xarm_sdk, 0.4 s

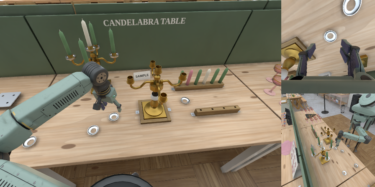R 675 -42 842, 14 -11 -98, 63 78 0, 76. Base. Camera 232 -30 1353, 67 -26 -70, -36 -93 0
arm.set_servo_cartesian([675.5, -42.0, 841.7, 180.0, 10.1, 141.1])
arm.set_gripper_position(535)
base.move(0.0, 0.0, 0.0)

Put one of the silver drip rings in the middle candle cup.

arm.set_servo_cartesian([684.3, -31.7, 788.5, 179.8, 10.5, 140.6])
base.move(-0.1, -0.2, 0.0)
